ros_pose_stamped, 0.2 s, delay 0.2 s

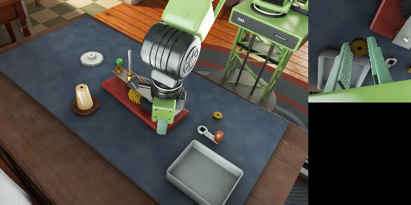R 983 162 85, -1 0 -100, -80 -60 1, 26. Camera 1302 413 606, -51 -46 -73, -71 71 5
pose: {position: {x: 0.9835, y: 0.1619, z: 0.0849}, orientation: {x: 0.894, y: -0.449, z: -0.004, w: 0.002}}
gripper: {position: 0.0264}

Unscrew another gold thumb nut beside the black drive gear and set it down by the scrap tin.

pose: {position: {x: 1.0171, y: 0.1747, z: 0.0500}, orientation: {x: 0.798, y: -0.603, z: -0.002, w: -0.002}}
gripper: {position: 0.0000}
